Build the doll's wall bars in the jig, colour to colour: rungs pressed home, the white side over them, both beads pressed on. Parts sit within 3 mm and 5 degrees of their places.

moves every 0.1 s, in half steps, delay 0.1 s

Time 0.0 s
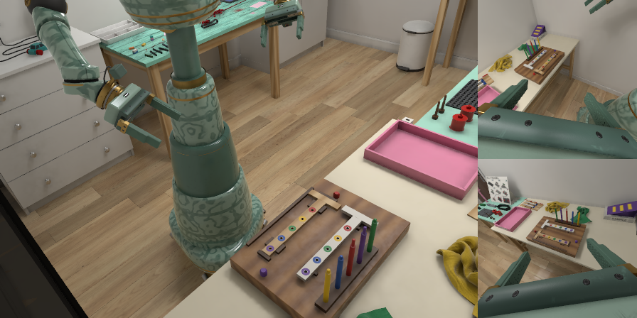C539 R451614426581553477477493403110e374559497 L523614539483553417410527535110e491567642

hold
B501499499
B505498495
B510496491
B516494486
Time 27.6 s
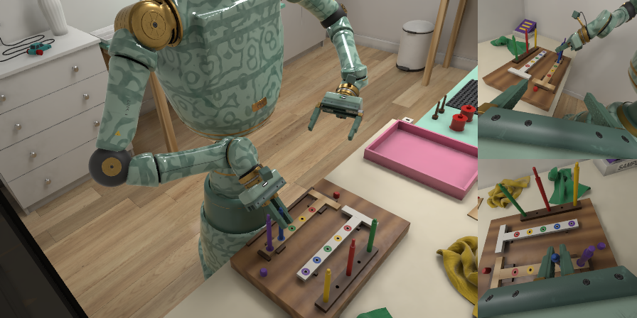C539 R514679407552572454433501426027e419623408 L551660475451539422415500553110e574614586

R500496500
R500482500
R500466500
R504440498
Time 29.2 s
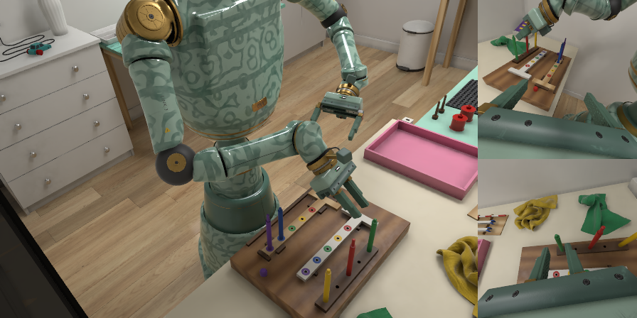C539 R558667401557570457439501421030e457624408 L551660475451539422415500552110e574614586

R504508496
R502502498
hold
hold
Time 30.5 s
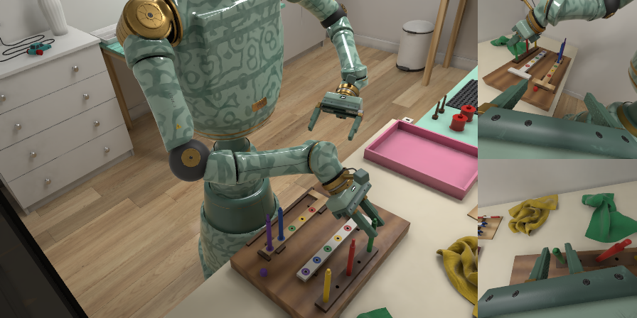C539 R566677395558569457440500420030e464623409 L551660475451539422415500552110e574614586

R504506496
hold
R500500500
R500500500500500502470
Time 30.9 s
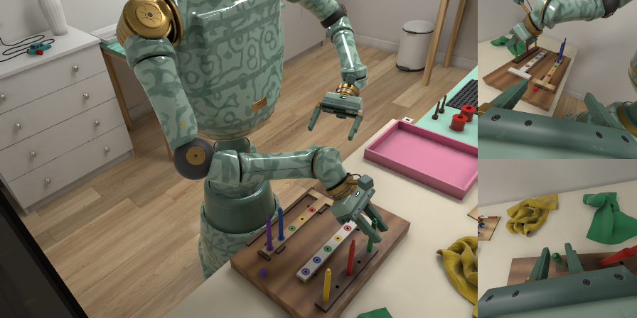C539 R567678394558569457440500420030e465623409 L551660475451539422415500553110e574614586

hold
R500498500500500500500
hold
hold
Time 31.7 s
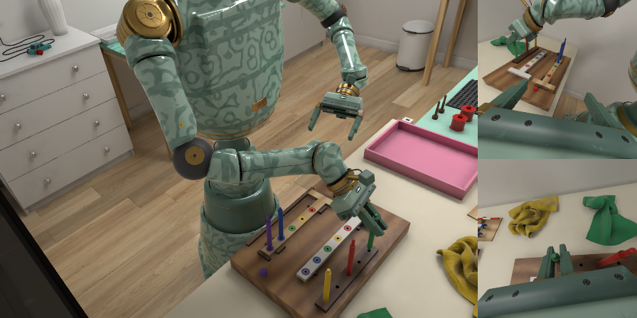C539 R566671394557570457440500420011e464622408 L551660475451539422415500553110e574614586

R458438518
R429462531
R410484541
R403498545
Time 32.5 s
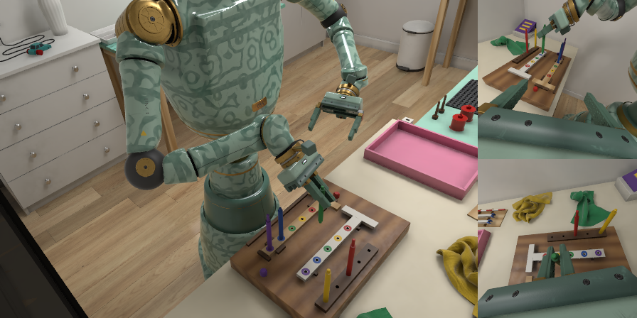C539 R533662409557570457440500420011e435624405 L551660475451539422415500553110e574614586

R426530535
R447546523
R473550513
R489542505
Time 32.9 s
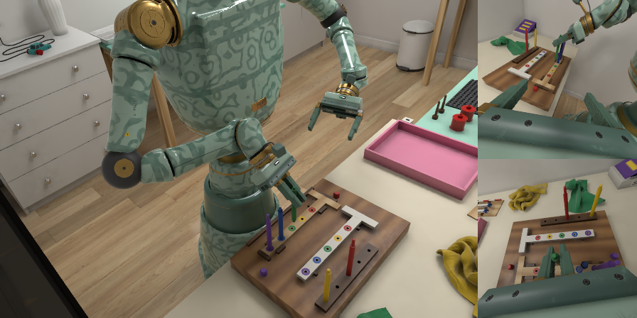C539 R522670414557570457440500420011e425624408 L551660475451539422415500553110e574614586

R498526502
R500514502
R500508500
hold
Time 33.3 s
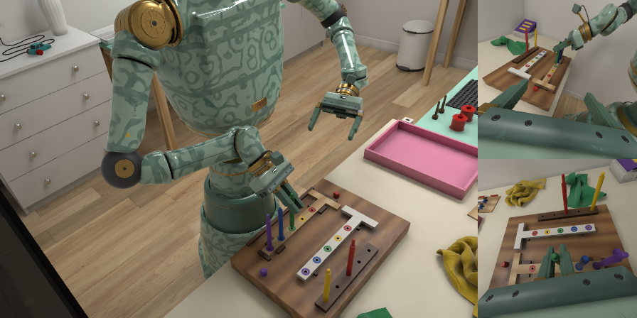C539 R522674415557570457440500420011e425625409 L551660475451539422415500553110e574614586

R500502502
hold
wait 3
R500502502
R499506506
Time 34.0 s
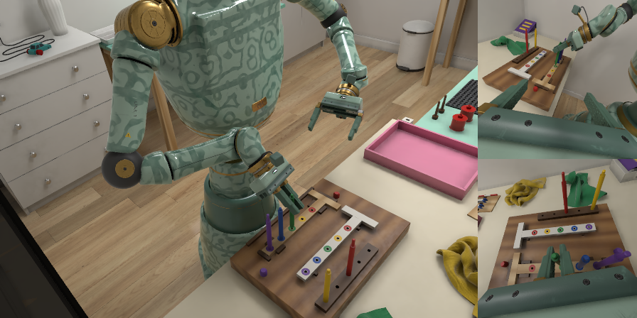C539 R522675415557570457440500420011e425625409 L551660475451539422415500553110e574614586

R499508506
R500508502
R500510500
R500512500
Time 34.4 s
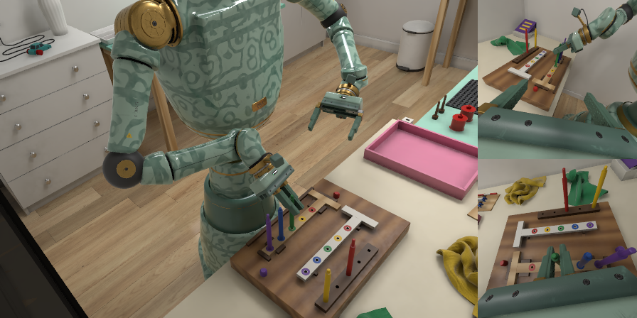C539 R522676416557570457440500420011e425626410 L551660475451539422415500553110e574614586

R498518500
R498526500
R498534500
R498540498
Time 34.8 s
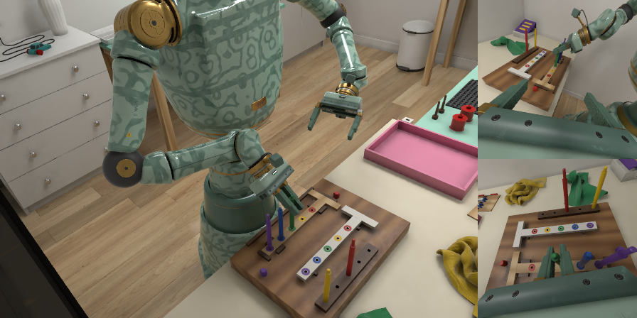C539 R522678416557569457440500420011e425626410 L551660475452539421415500553110e574614586

R498526498
R498526498
hold
hold
R498512498
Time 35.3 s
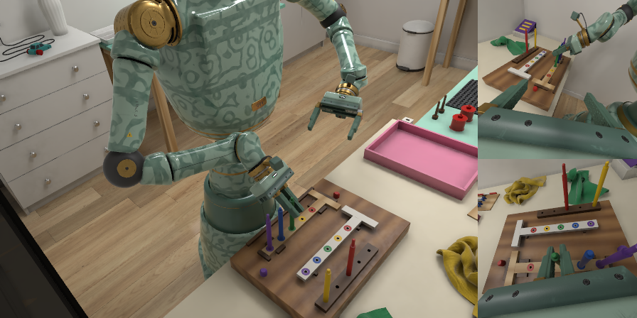C539 R522678416558569456440500420011e425626410 L551660475452538421415500553110e574614586

R498502498502500502516
R498500500
R498498500
hold
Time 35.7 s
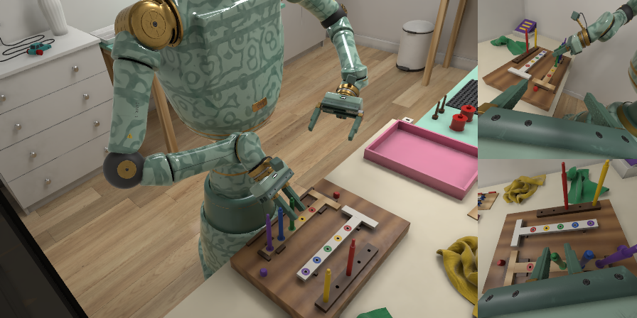C539 R522679415557570457440500420027e425626410 L551660475451539422415500553110e574614586

R500496500
R500484498
R500464498
R498436496
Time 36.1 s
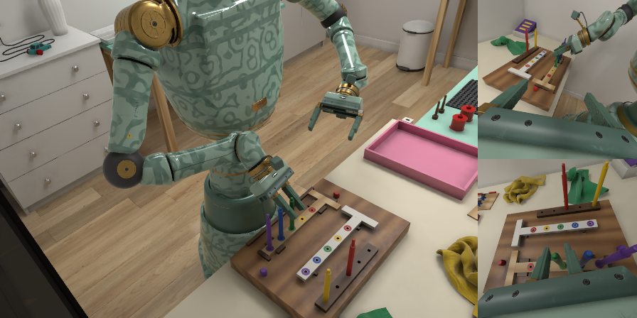C539 R521676415557570457440500420027e425625409 L551660475451539422415500553110e574614586

R499420486
R501432452500502500500
R502458416500504500503
R500482394502506500503
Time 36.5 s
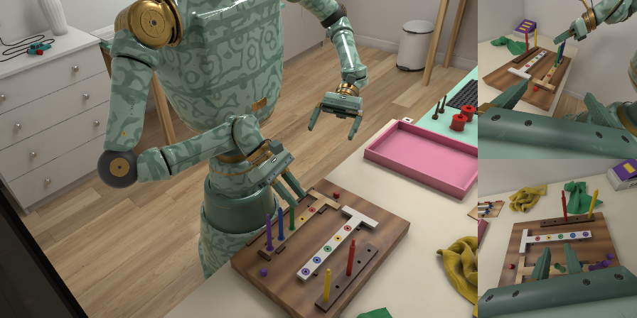C539 R522662409557570457439500421028e424619403 L551660475451538421415500553110e574614586

R499494387502506500500
R501500388502506502500
R503504390
R512518399500504500500
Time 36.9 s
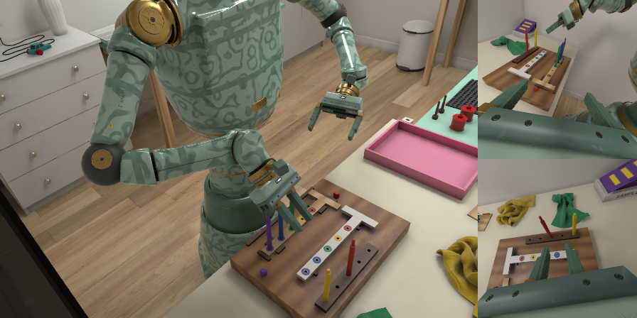C539 R522662385554571455436501423030e422610396 L551660475452539422415500552110e574614586

R521530414500504500500
R524532444
R519524470
R511516489
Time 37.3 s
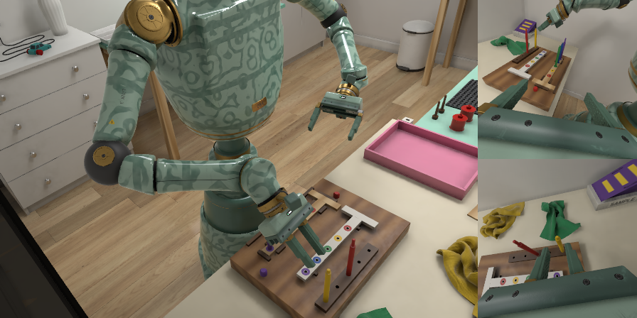C539 R526667369553571454434501425030e427611395 L551660475452539422415500552110e574614586

R504508496
hold
hold
hold
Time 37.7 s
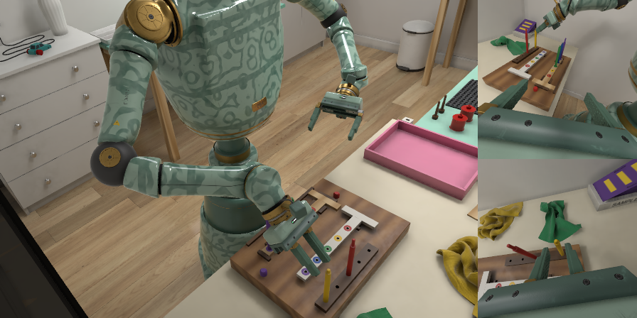C539 R527669368553571454434500425030e428611395 L551660475451539422415500553110e574614586

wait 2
R507508495
R513518489
R522530480502500502500
R527538474
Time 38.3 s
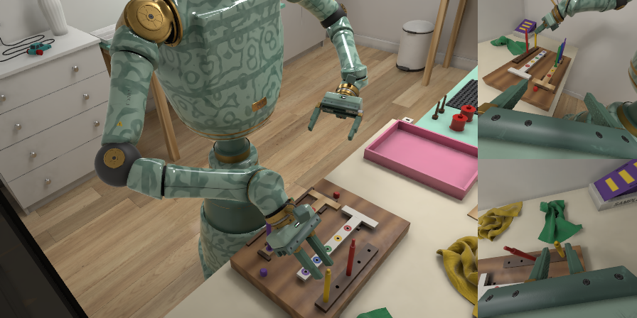C539 R530672366553571454434501424030e432612396 L551660475452539422415500553110e574614586

R524534478
R518522484
R509512491
R504506496
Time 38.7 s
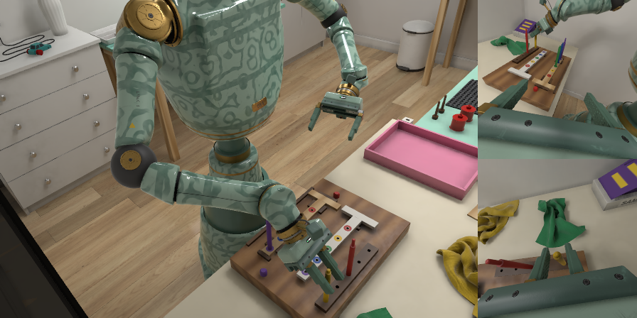C539 R534678362553572455434501425030e438614396 L551660475451539422415500553110e574614586

R502502500
hold
hold
R498500500500500500470
hold
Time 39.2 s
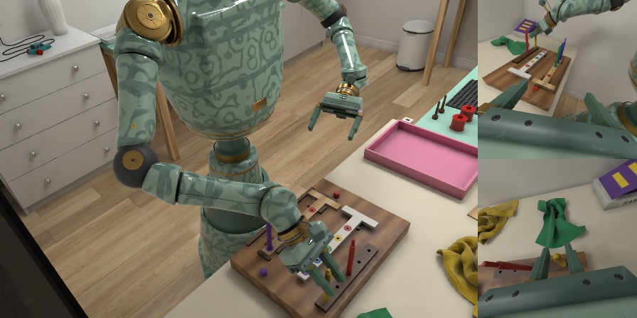C539 R534678362553572455434501424025e438614397 L551660475451539422415500553110e574614586

hold
hold
R502492502
R502478502
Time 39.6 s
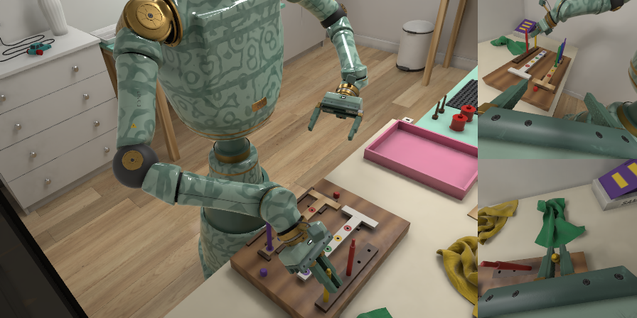C539 R534678362553572454434500425010e438614396 L551660475451539422415500553110e574614586

R502452502
R501428506
R497428528
R494448564
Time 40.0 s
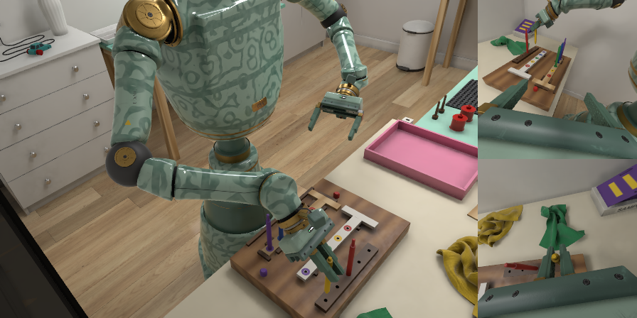C539 R535666364553572455435501424011e435610394 L551660475451539422415500553110e574614586

R491472590
R492490604e490532523
R491502608
R491504610
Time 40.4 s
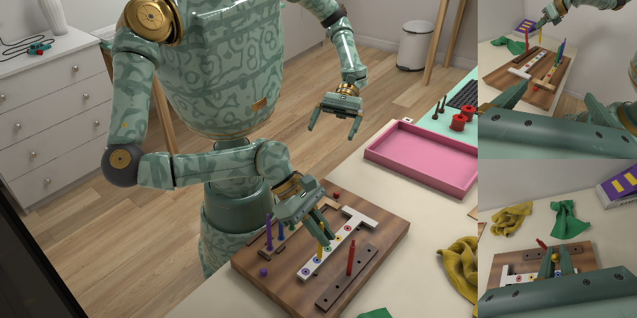C539 R532662385553572455435501424011e433615397 L551660475451539422415500553110e574614586

R491502608
R491502610
R489504607
R490506605498500498500
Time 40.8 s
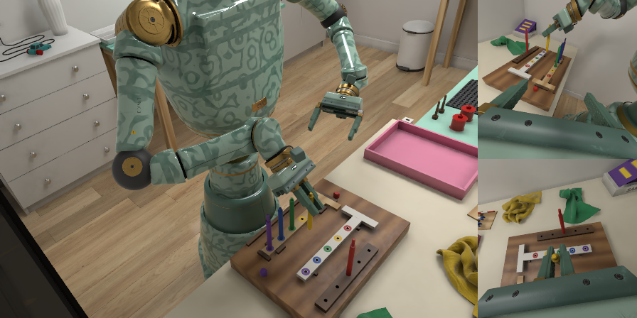C539 R530663407553572455435500424011e434624405 L551660475451539422415500553110e574614586

R493518592
R495536570500500500500
R496548542
R498544518
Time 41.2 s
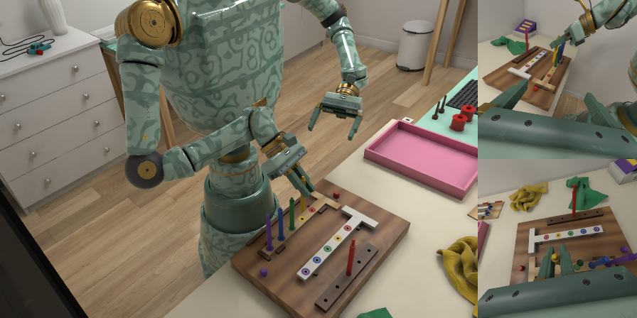C539 R529669422553571454435500424011e436631414 L551660475451539422415500553110e574614586

R498532504
R498520500
R500512500
R500506500
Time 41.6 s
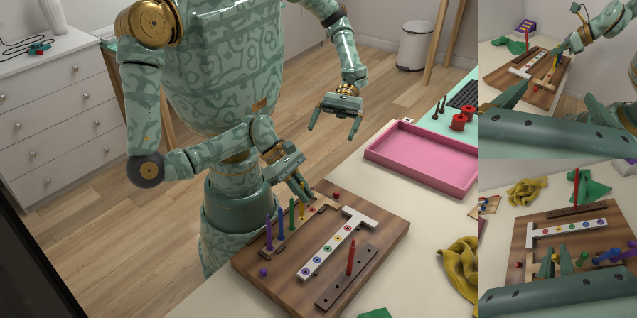C539 R529674423553572455435500424011e435632415 L551660475451539422415500553110e574614586

R500502500
hold
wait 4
R502504500
R502506500
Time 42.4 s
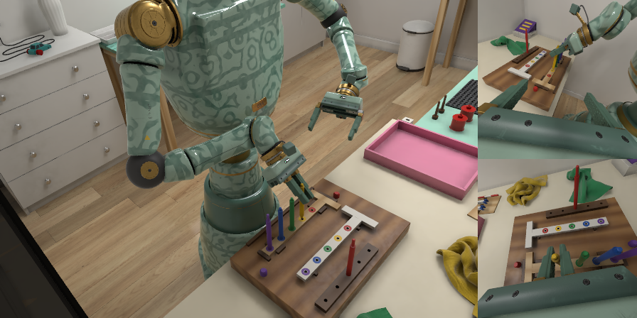C539 R529674423553572455435500424011e436632415 L551660475451539422415500553110e574614586

R502508500
R500508500
R500510500
R500512500
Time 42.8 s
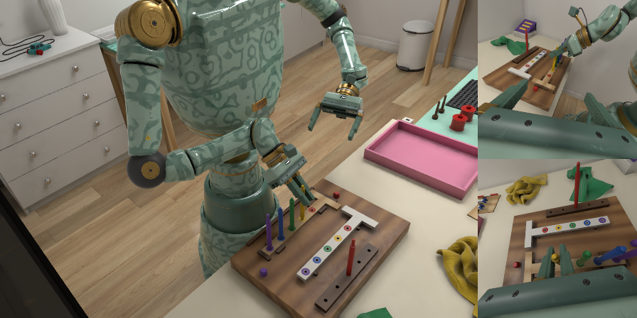C539 R529676423553572455435501424011e436632415 L551660475451539422415500553110e574614586

R500518500
R500526500
R500530498
R498530500
